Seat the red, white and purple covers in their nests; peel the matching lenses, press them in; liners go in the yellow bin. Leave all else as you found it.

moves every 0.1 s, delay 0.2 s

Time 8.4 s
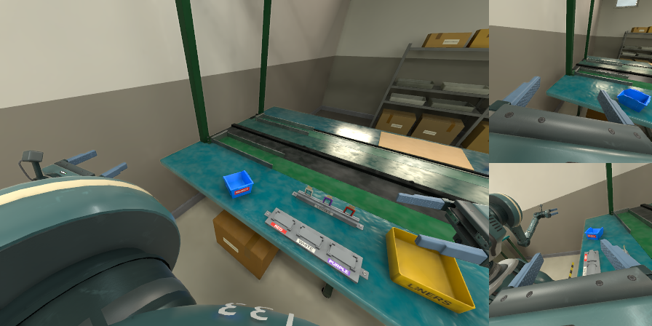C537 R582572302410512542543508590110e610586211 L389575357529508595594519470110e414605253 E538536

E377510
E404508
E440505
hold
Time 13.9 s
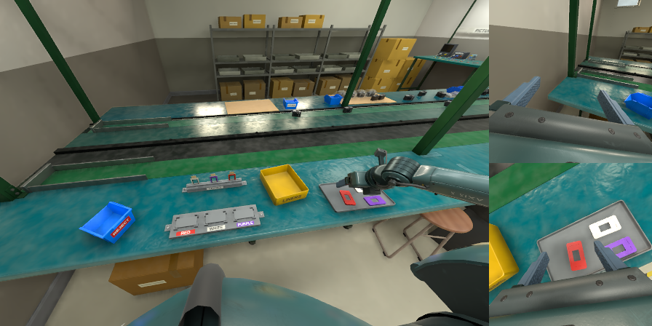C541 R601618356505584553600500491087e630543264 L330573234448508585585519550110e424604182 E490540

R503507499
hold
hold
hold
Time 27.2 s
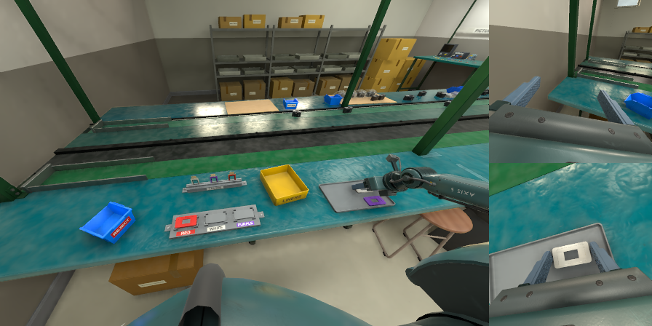C541 R624631366495582557600500509073e627550269 L330574234448508585585519550110e424604182 E490540

R500500500500500500495
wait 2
R499495500
R497486499
R489475497
R476467494
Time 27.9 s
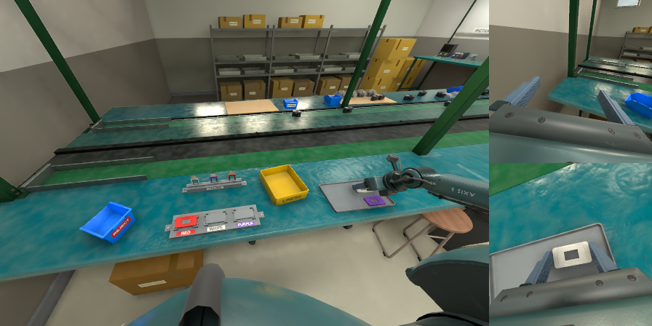C541 R624631366495582556600500509070e628550269 L330574234448508585585519550110e424604182 E490540

R465466491500499500500
R458470488
R453479487500499500500
R449489487500499500500
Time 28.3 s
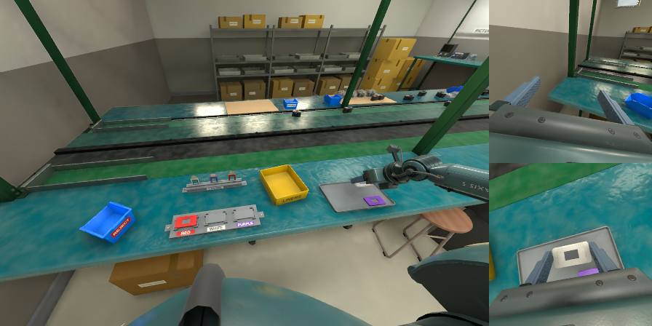C541 R615618364495582557600500509070e629544265 L330574234448508585585519550110e424604182 E490540

R447496487500499500500
R447499486
R447500486
R447501486500499500500e495512518
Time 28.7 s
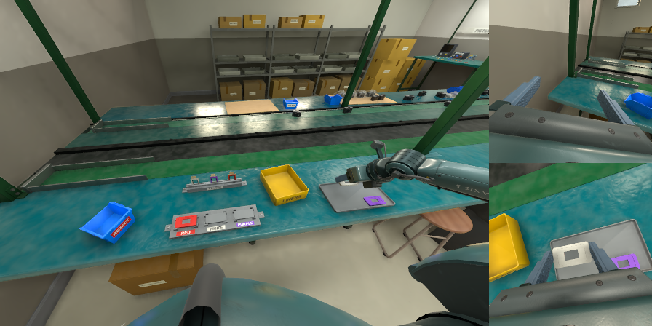C541 R593612358495582557599499510070e630543264 L330574234448508585585519550110e424604182 E490540

R447501486
R447499487500499500500
R447501486499499501500
R447500486
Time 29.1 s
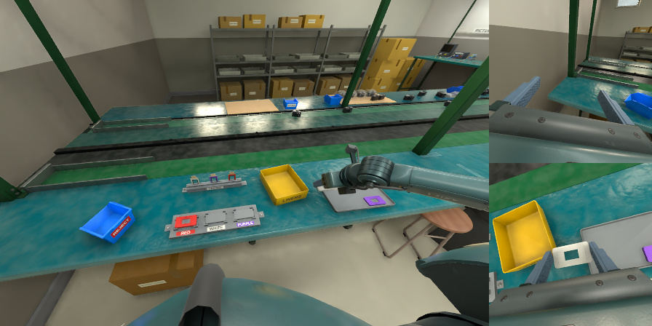C541 R573612353494582557599499511070e627548271 L330574234448508585585519550110e424604182 E490540

R448500486500499500500
R448501486
R447501486500499500500e467523535
R447500486e462521535
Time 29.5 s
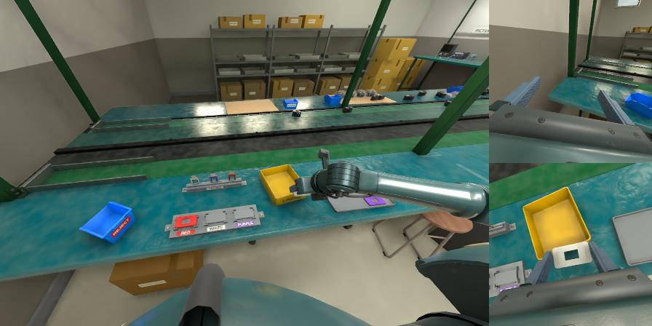C541 R550612347493582557599500512070e619558284 L330573234448509585585519550110e424604182 E490540

R447499487500499500500e458521533
R447500486500498500500e453522530
R447501486e450519527
R448502487
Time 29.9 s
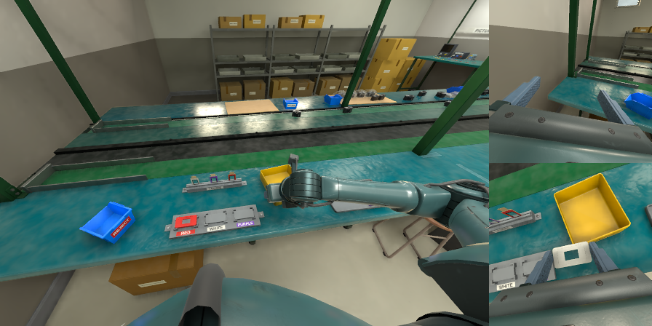C541 R527612341493582557599500513070e603568299 L330574234448509585585519550110e424604182 E490540

R448506486
R448511486500499500500e448505518
R452517487e453490520
R459521490500499501500e458486516
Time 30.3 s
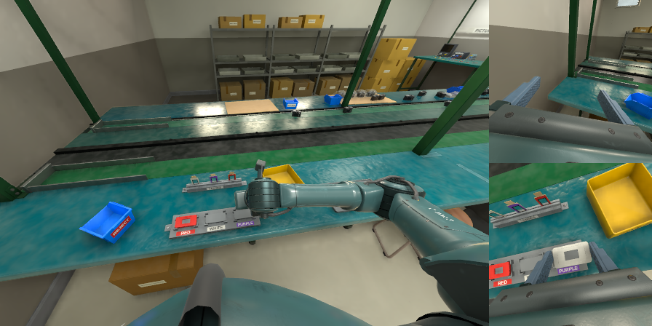C541 R501613334492582557599500515070e580576309 L330573234448509585585519550110e424604182 E490540

R469521492e468495507
R480515494
R489508496
R496503499
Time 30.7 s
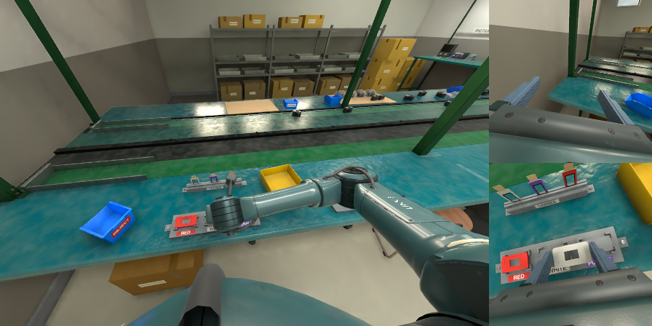C541 R485620330491582557599500516070e562573315 L330574234448509585585519550110e424604182 E490540

hold
hold
hold
hold
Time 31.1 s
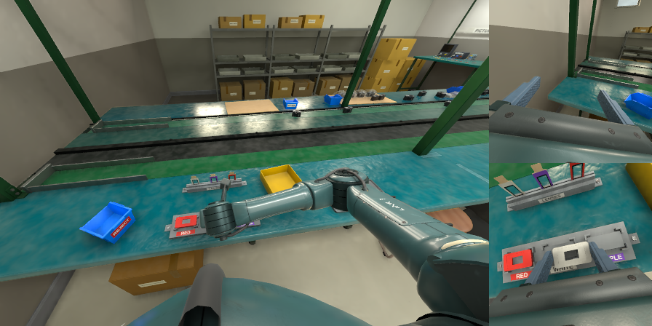C541 R481623328491582556599500516070e559574314 L330574234448508585585519550110e424604182 E490540

R494502502
R488505504
R484506505500499499500
R484506505
R489506504
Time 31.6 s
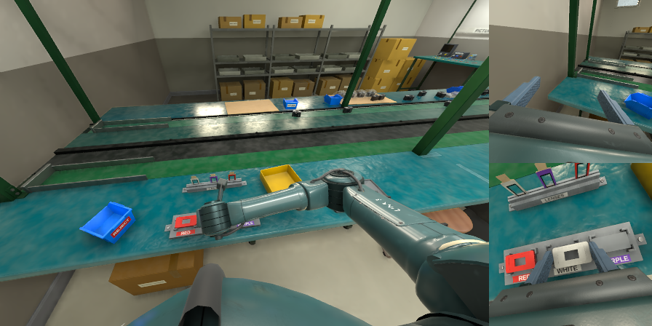C541 R477625330491582556599500516070e556575314 L330574234448508585585519550110e424604182 E490540

R496507501
R499507500
R500505500
R500503500
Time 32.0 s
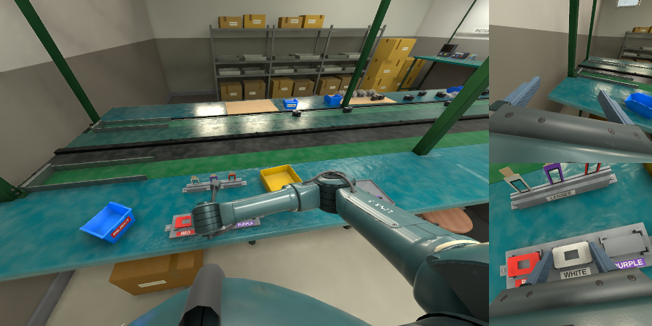C541 R474628331491582556599499517070e552576314 L330574234448508585585519550110e424604182 E490540

hold
hold
R500502500500500500510
R500502500500500500508
hold
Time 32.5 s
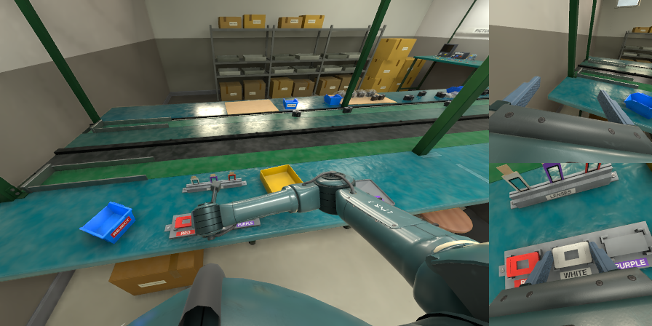C541 R473628331490582556599500517070e552576314 L330574234448508585585519550110e424604182 E490540

hold
R502494500
R505486501
R517480502
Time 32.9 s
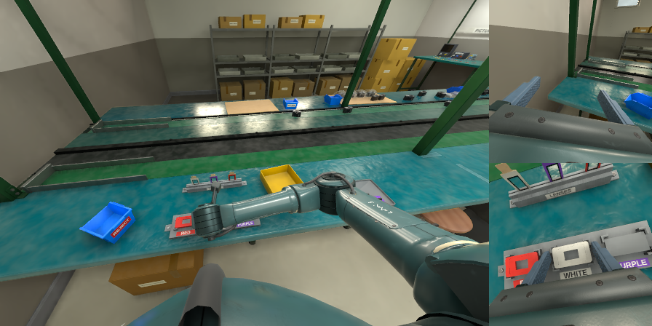C541 R473629331490582556599500517078e552577313 L330574234448508585585519550110e424604182 E490540

R534479504
R546479507500501500500
R551480507
R552482507e553481494
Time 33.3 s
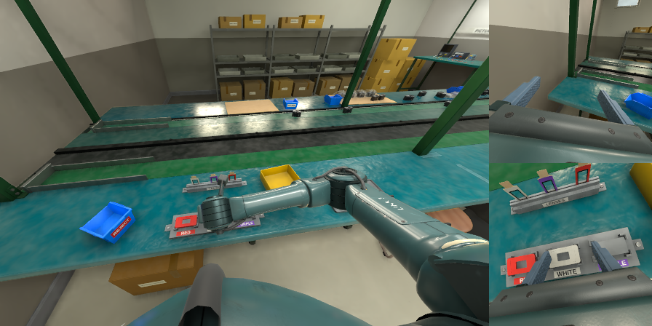C541 R481621332490582557599500517078e560573315 L330574234448508585585519550110e424604182 E490540

R552485507e554480489
R553490507499500499500e554482483
R554494507e554484476
R555497507499501500500e552483470
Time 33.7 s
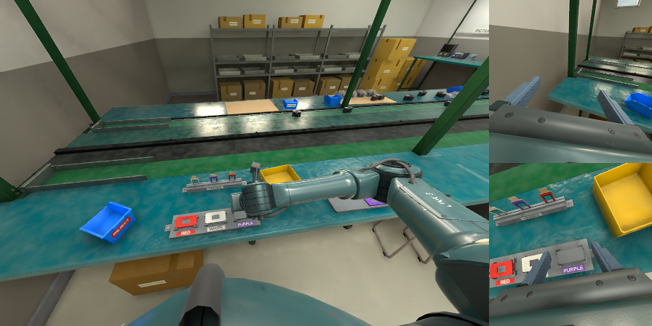C541 R504614335490582557599500516078e583566312 L330574234448508585585519549110e424604182 E490540

R555499507
R555500508
R555501508
R555501507
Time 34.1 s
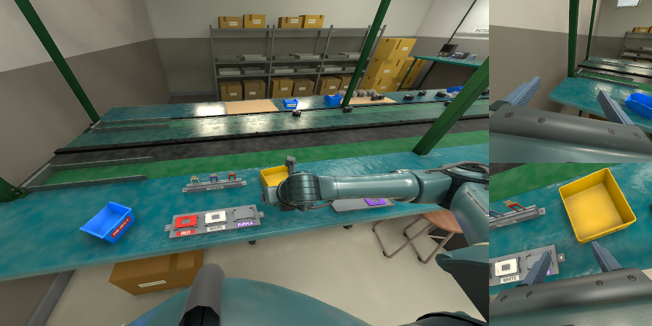C541 R524612337491583556599500516078e606558300 L330573234448508585585519549110e424604182 E490540

R555500507500501499500
R555500508
R555500508500501500500
R555500507
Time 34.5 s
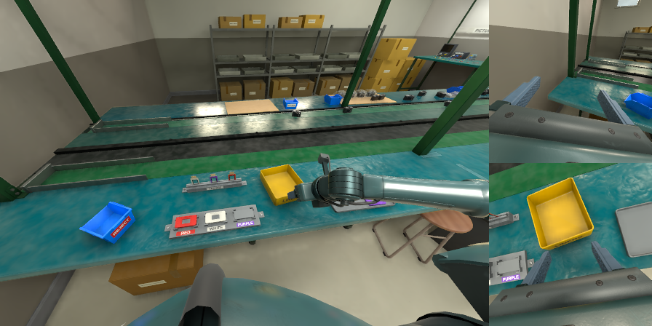C541 R551612341492583556599500515078e623550281 L330573234448508585585519549110e424604182 E490540

R555500507
R555501508
R555502508499501500500
R554506507
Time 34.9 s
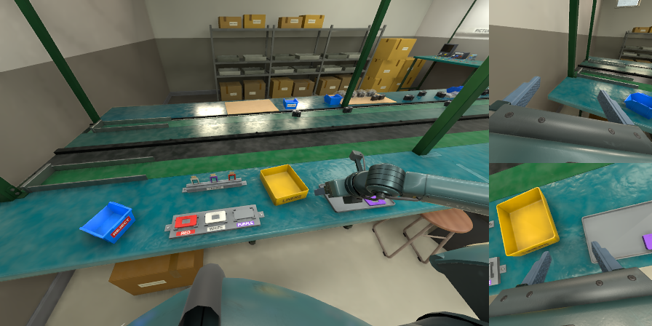C541 R575612344492583556599500515078e630543263 L330573234448508585585519550110e424604182 E490540

R553510507
R553515507e502500493
R552519508
R548520507
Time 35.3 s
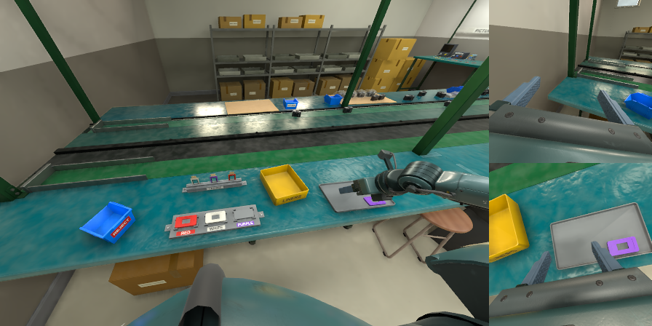C541 R599614348492583555599500514078e631538255 L330573234448508585585519550110e424604182 E490540

R544521505
R536516505
R524511503
R513506502
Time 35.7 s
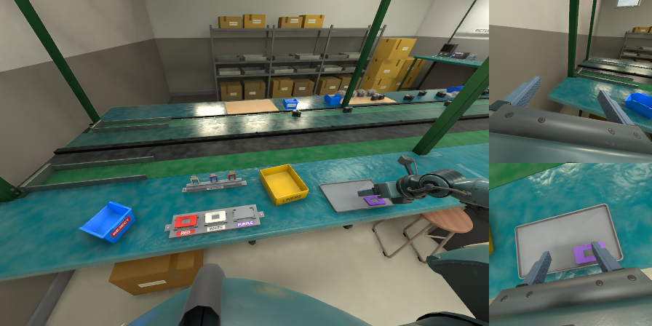C541 R620622351492583555599500514078e631539256 L330573234448508585585519550110e424604182 E490540

hold
R501501500500501500500
hold
hold
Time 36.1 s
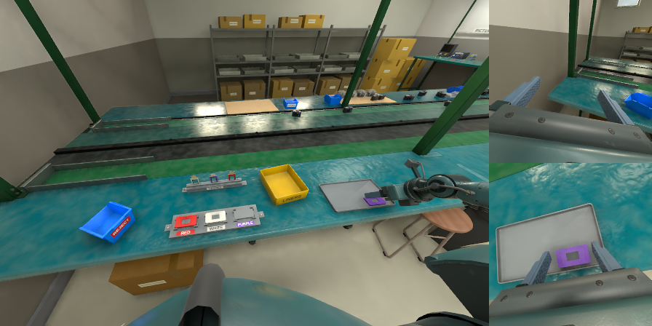C541 R627625351492583555599500514078e631540257 L330573234448508585585519550110e424604182 E490540

hold
R500506499
R500512498
R500513499
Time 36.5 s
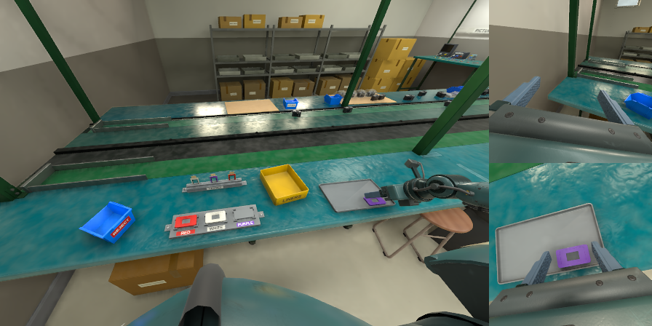C541 R627626351493583555599500513078e631540257 L330573234448508585585519550110e424604182 E490540

R500510499
R500505500
R500502500
hold
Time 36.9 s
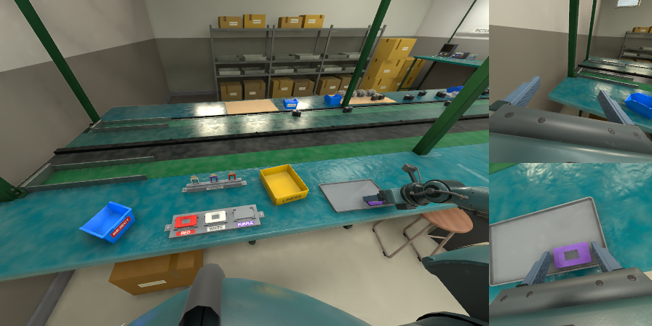C541 R627630351493583555599500513078e631542259 L330573234448508585585519550110e424604182 E490540

hold
R500500500500501500495
hold
hold
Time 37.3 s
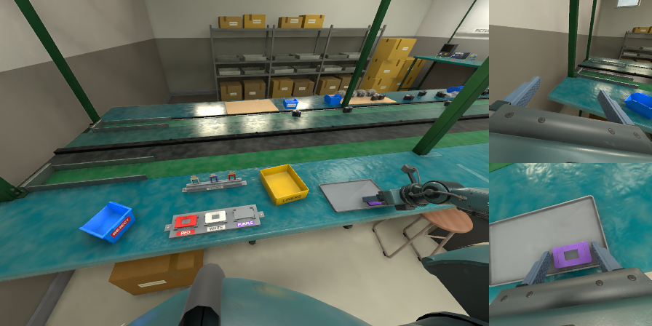C541 R627631351493583555599500513078e631542259 L330573234448508585585519550110e424604182 E490540

R500500500500500500495
hold
R500500500500500500495
hold
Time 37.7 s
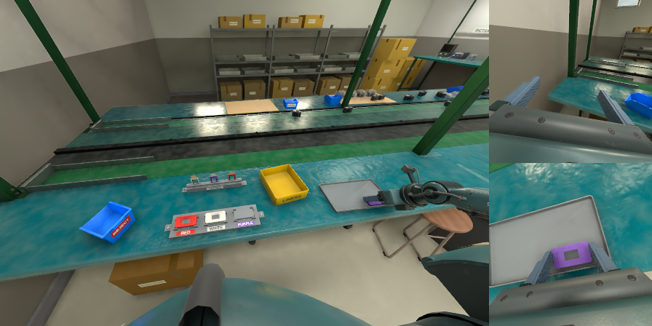C541 R627631351493583555599500512070e631542259 L330573234448508585585519550110e424604182 E490540

hold
R500499500
R498491500
R494482499
R479476497
R464474495499499500500
R456474494
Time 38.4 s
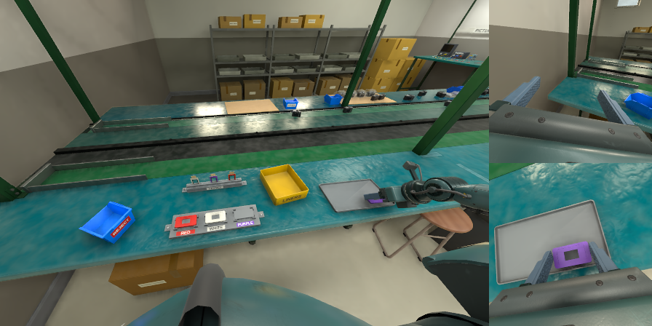C541 R625626350493583555599500512070e631540258 L330573234448508585585519550110e424604182 E490540

R454476493
R452480492
R450485492500499500500
R448491493
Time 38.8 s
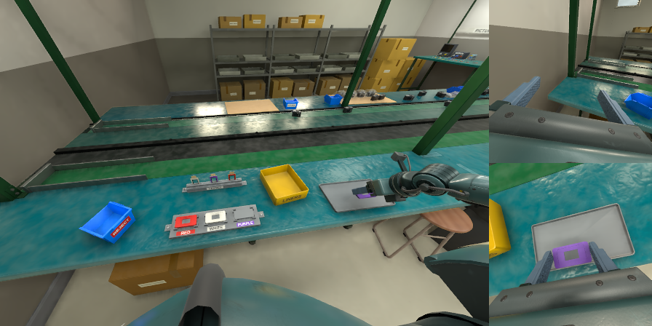C541 R606615348493584555599500513070e632538254 L330573234448508585585519550110e424604182 E490540

R448496493
R448499493
R448500492
R447501492
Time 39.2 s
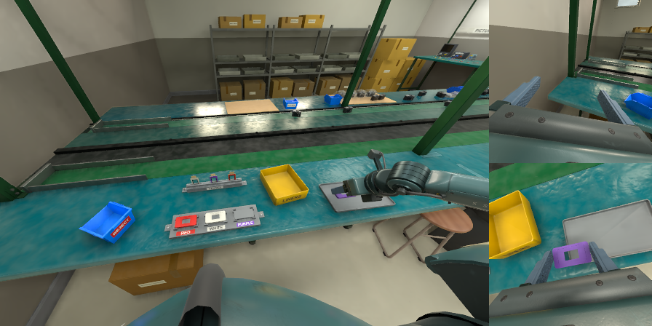C541 R584611344493584555599499514070e631540258 L330573234448508585585519550110e424604182 E490540

R447501492500499500500e489514536
R448501492
R448500493500499500500
R448501491
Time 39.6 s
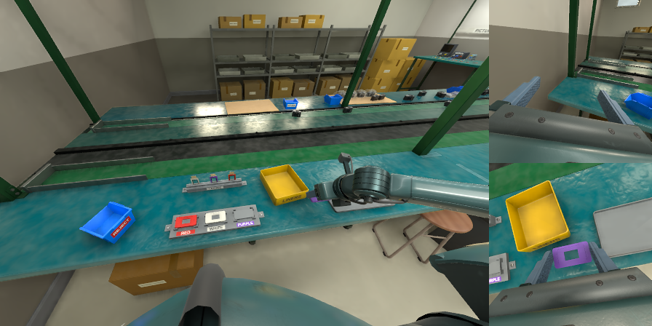C541 R561612341492583555599499514070e627546271 L330574234448508585585519550110e424604182 E490540

R448501492e470518544
R448505492
R448508493500499500500
R449513492
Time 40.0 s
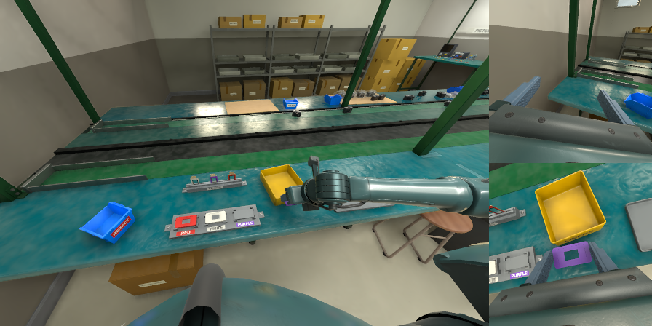C541 R538612338492583555599500515070e617554289 L330574234448508585585519550110e424604182 E490540

R451516493
R455518493e456520524
R461517494
R472512496
